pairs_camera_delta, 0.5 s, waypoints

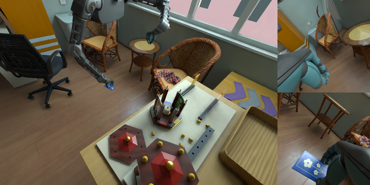R -328 -73 1407, -6 68 73, 55 -59 59, 44, tips 14 19 124, 23 77 125, 7 79 125, -10 39 61. L 106 -466 1154, -13 64 76, 66 63 -41, 0, tips 16 -41 123, 24 -51 125, 6 -49 125, -10 -42 60. Base. Camera 1438, 7 -68 -73

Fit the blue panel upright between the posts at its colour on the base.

R: position x=+9 y=-82 z=-87 grip=-15 thumb thumb_x=+1 thumb_y=+11 thumb_z=-2 index index_x=+0 index_y=-3 index_z=+0 middle middle_x=+0 middle_y=-6 middle_z=-1 ring ring_x=+0 ring_y=+0 ring_z=+0 | L: position x=+9 y=-82 z=-87 thumb thumb_x=+0 thumb_y=-2 thumb_z=-1 index index_x=+0 index_y=+0 index_z=+0 middle middle_x=+0 middle_y=+1 middle_z=+0 ring ring_x=+0 ring_y=+0 ring_z=+0 | base forward=+0 left=+0 turn_left=+0.0
